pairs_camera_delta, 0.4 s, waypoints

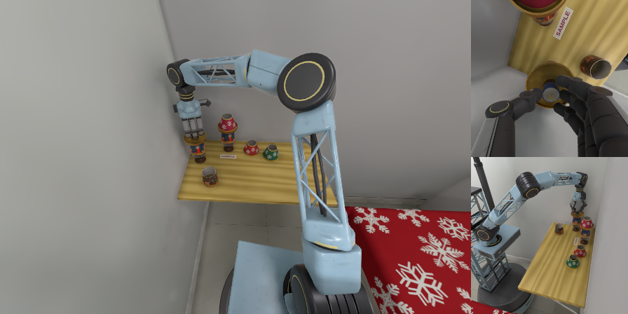R -214 -133 801, -4 67 74, 34 71 -62, 31, tips 0 -25 175, 30 19 177, 0 29 179, -30 20 177. Base. Head 10 48. Camera 724, 0 -67 -74

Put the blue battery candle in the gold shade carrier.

position x=+0 y=+12 z=+14 rotation rx=-0.9 ry=+0.4 rz=-0.3 grip=-15 thumb thumb_x=+0 thumb_y=+7 thumb_z=-2 index index_x=+0 index_y=+0 index_z=+0 middle middle_x=+0 middle_y=-11 middle_z=-3 ring ring_x=+0 ring_y=+0 ring_z=-1 | base forward=+0 left=+0 turn_left=+0.0
